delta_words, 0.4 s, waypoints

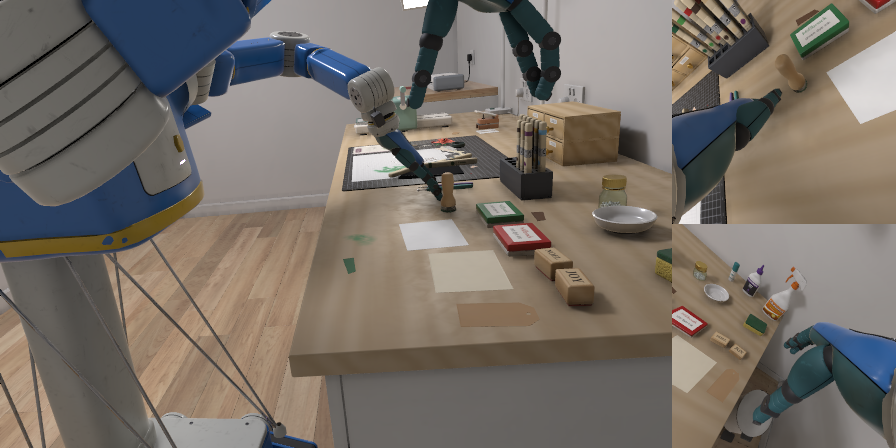R 134 42 492, 0 100 0, 99 0 -14, 96, tips 15 -12 123, 21 106 124, 4 106 125. L 96 281 980, -34 94 -9, -91 -35 -23, 28, tips 55 -104 74, 26 -140 101, 3 -153 102. Camera 307, -3 32 95, 99 10 0

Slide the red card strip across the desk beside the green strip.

R right 1 down 1 near 1 L left 52 down 4 near 41 tipnear 1 ccw 3 tipleft 2 close 2t500500500i500497496m501506507
